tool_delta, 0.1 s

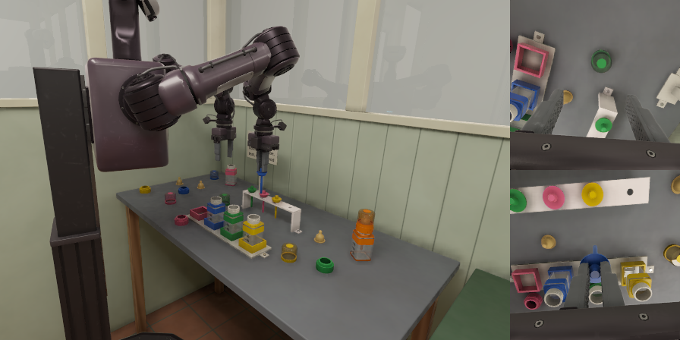R 37 286 1039, 1 100 0, 69 0 -72, 12. L -119 296 1238, 0 100 -1, 53 1 85, 72. Base. Camera 518, 1 27 96, 100 -4 0

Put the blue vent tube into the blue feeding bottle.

R454460500501499500497 L531554499499501492500 B500500500
